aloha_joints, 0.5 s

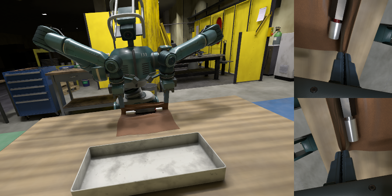R joints 126 29 -124 119 -52 67 -16, 321 -101 915, -23 3 -97, 97 -9 -24, 2. L joints 117 34 -115 114 -59 79 -26, 345 119 916, -24 2 -97, -96 10 24, 2. Torso joints 308. Base. Camera 1004 -79 1172, -93 14 -33, 18 98 -9
[2.046, 0.585, -2.006, 1.992, -1.032, 1.377, -0.456, 0.01, 2.205, 0.513, -2.158, 2.076, -0.915, 1.177, -0.276, 0.02, 0.308, 0.000, 0.000, 0.000]

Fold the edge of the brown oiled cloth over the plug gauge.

[1.910, 0.476, -2.005, 1.683, -0.898, 1.545, -0.637, 0.00, 2.031, 0.480, -2.139, 1.794, -0.770, 1.368, -0.498, 0.00, 0.308, 0.000, 0.000, 0.000]
